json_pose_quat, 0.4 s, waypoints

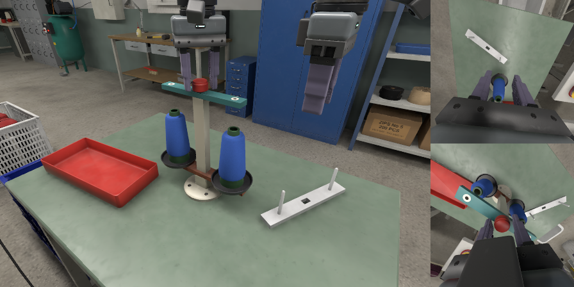R 422 31 1029, 0 0 -100, -63 77 0, 44. L 446 261 1037, 0 0 -100, 99 -15 0, 46. Base. Camera 832 270 1171, -76 -38 -52, -45 90 -1
{"right": {"position": [0.422, 0.031, 1.029], "rotation": [0.002, 0.337, -0.942, 0.000], "gripper": 0.044}, "left": {"position": [0.446, 0.261, 1.037], "rotation": [0.001, 0.758, 0.653, 0.000], "gripper": 0.046}, "base": [0.000, 0.000, 0.000]}

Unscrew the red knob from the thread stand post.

{"right": {"rotation": [0.002, 0.035, -0.999, 0.000]}}
